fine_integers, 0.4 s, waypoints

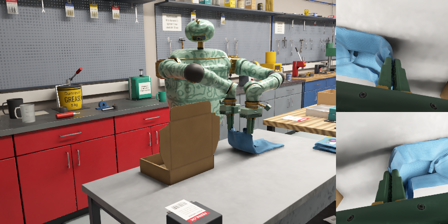R 317 -1 128, 7 -4 -100, -8 100 -4, 3. L 448 15 129, -1 -5 -100, 9 -99 5, 5. Base. Camera 1535 -1036 525, -86 47 -19, 48 88 -4
31714,-117,12789,-1322,30673,-616,326,44753,1492,12933,30860,1452,-214,495,0,0,0

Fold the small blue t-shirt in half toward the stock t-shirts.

31693,51,12780,-1328,30670,-652,513,44746,1645,12920,30836,1454,-211,637,-757,5749,2
